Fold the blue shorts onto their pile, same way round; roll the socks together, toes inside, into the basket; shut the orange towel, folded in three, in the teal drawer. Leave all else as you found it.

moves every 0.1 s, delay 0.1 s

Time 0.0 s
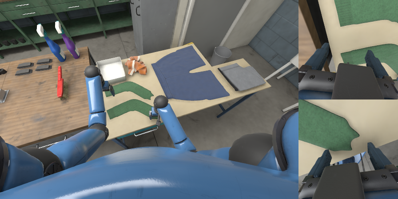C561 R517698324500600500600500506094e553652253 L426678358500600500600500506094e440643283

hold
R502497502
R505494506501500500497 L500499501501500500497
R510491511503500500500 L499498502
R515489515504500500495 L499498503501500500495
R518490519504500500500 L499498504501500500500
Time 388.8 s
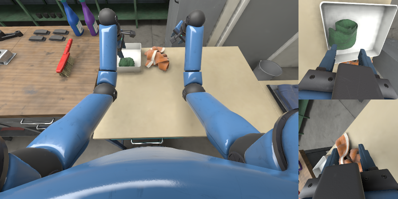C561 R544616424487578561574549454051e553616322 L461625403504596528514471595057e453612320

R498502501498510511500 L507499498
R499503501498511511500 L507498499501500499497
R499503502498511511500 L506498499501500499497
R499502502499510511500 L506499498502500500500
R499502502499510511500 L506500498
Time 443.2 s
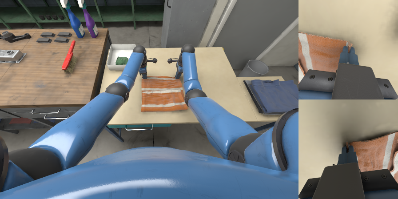C561 R555676395493600496503496400004e556622318 L494676395511599500497500600004e467609318

R500487493507500500500 L500487492506501500500
R500486492508500500500 L500486491506500500500
R500486491508500500500 L500486491506500501500
R500486490507500501500 L500486491506500501500
R500486490506500501500 L501487490505500500500
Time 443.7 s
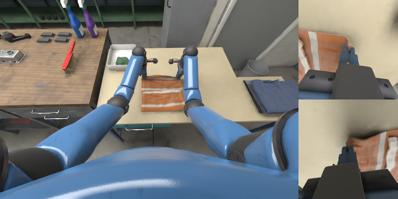C561 R555669391493599510503510401004e556631309 L494669391510599511498489599004e466622309

R501486490506500500500 L501486489505500500500
R500486489505500500500 L500486488506500500500
R500486488505500500500 L500487488506500500500
R500487488505500500500 L500487488506500500500
R501488488505500500500 L500488487505500501500
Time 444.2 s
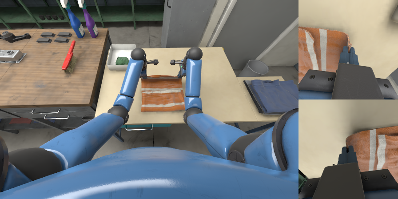C561 R555661385492597521502521402004e556637301 L494661385510597522497478598004e465630301

R501490487506500500500 L501490487505500501500
R500491487506500500500 L501490487506500500500
R500491486505500500500 L500491486506500500500
R500491486504500500500 L500492485505500500500
R501492485505500501500 L501492484505500500500
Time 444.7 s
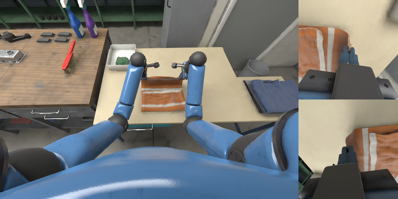C561 R555656378492595530502531405004e556642292 L494656378510595531497469595004e464636292

R501493484505500501500 L501492484505500500500
R501494483504500500500 L500493484505500501500
R501494484505500500500 L500494483505500501500
R501494484505500500500 L501495483505500500500
R500496483505500500500 L501496484505500500500
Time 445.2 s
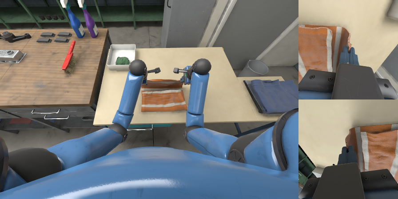C561 R555652369491591540502541409004e556646282 L495652368509591540498460591004e463641283

R500498484504500500500 L500498484504500500500
R501500484503500500500 L500500483504500500500
R501502483503500500500 L500502483503500500500
R500503483503500500500 L501503483503500500500
R500504484503500500500 L501504483503500500500
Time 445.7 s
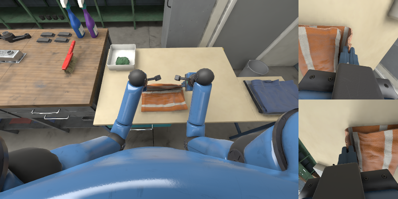C561 R556651359491588547502547412004e556650271 L495652358509588547498453588004e461646273

R501506483502500500500 L500506483503500500500
R501507483502500500500 L500507483503500500500
R501507484502500500500 L501507484503500500500
R501507485503500500500 L501507484502500501500
R500508485 L500508484502500501500
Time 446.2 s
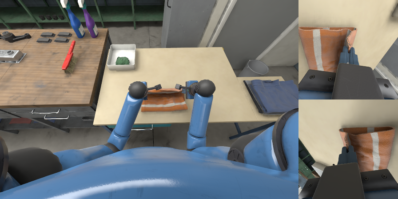C561 R556655350491586551502551414004e555652258 L495655349509585551498449586004e457649263

R500508485502500500500 L500509485502500500500
R501509485 L500509485502500500500
R501510485501500500500 L501510485502500500500
R500511486501500500500 L501511486
R500512487502500500500 L500512487502500500500
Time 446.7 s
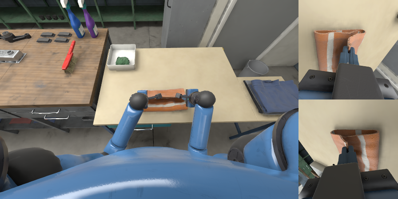C561 R556660342491584553502554416004e553652244 L495660341509584554498446584004e452651253

R500513488 L500513487
R500513488 L500513487
R501513489 L501513488
R501512491 L500512490
R500511492 L500511492
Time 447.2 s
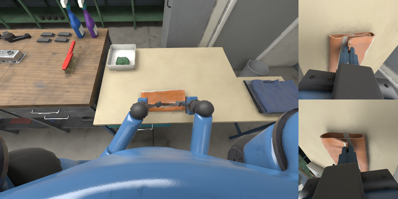C561 R556667336491583555502555417004e551650232 L496668334509583555498445583004e447652245

R500509494 L500508494
R500506496 L500506496
hold
hold
R500500500 L500500500
